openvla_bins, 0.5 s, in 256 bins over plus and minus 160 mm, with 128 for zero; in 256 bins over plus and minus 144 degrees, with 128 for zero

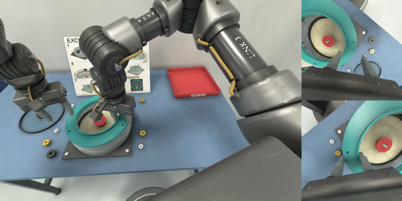R -109 74 495, 2 67 74, -97 -17 17, 45. L -318 50 447, 0 67 75, -92 30 -26, 59. Base. Camera 527, 0 -67 -74

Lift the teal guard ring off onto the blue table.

157 114 134 128 115 114 80 73 126 166 128 122 121 126 128 128 128
